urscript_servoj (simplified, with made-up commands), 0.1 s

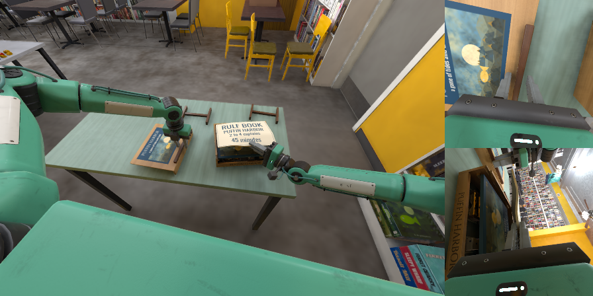R joints 69 42 -109 106 -91 -27 69, 578 -11 125, 48 88 -3, 3 1 100, 4. L joints 97 51 -123 103 88 -63 53, 560 308 61, 0 0 -100, 3 -100 0, 31. Torso joints 657. Base. Camera 130 17 642, 61 14 -78, 22 -98 0
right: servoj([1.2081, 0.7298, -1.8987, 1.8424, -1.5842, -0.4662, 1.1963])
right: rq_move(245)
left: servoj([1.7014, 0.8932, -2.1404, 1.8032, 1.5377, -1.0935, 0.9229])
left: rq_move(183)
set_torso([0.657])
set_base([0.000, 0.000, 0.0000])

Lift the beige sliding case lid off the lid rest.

right: servoj([1.1846, 0.7171, -1.9119, 1.8100, -1.6130, -0.4685, 1.2382])
right: rq_move(255)
left: servoj([1.6973, 0.8931, -2.1413, 1.8035, 1.5354, -1.0913, 0.9238])
left: rq_move(255)
set_base([0.000, 0.000, 0.0002])
